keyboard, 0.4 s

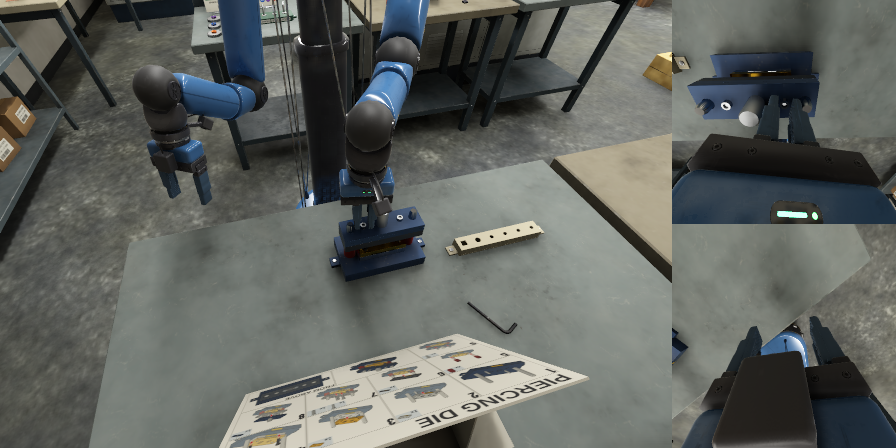R -336 495 500, -5 98 -20, -96 0 28, 70. L 44 509 427, 0 100 -1, -100 0 -4, 18. Base. Camera 645, -2 77 64, 100 3 0

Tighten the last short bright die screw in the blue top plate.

L> d3 r2 q47
